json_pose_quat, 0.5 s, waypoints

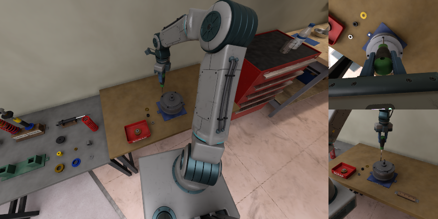R 573 21 270, 1 2 -100, 81 -58 0, 31. Base. Head -12 55. Camera -7 135 797, 55 -12 -82, -22 -98 0
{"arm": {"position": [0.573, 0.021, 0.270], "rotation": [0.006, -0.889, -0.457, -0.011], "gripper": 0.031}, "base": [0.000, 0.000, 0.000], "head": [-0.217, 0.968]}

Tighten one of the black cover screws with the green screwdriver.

{"arm": {"position": [0.574, 0.021, 0.277], "rotation": [0.013, -0.525, -0.851, -0.008], "gripper": 0.022}, "head": [-0.216, 0.968]}
